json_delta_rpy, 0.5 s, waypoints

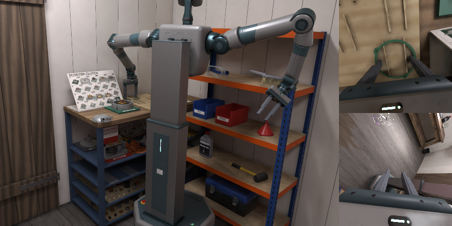R 17 -529 1044, -64 30 -71, -31 74 60, 42. L 356 730 883, 0 0 -100, -98 21 0, 100. Base. Camera -1505 -943 1470, 80 54 -28, 57 -82 4

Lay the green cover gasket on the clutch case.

{"right": {"position": {"x": -0.2, "y": -0.1, "z": 0.0}, "rotation": {"roll": 0.1, "pitch": -0.1, "yaw": 0.0}}, "left": {"position": {"x": 0.7, "y": -0.5, "z": 4.0}, "rotation": {"roll": -0.1, "pitch": 0.1, "yaw": 0.0}, "grip": 0.93}}
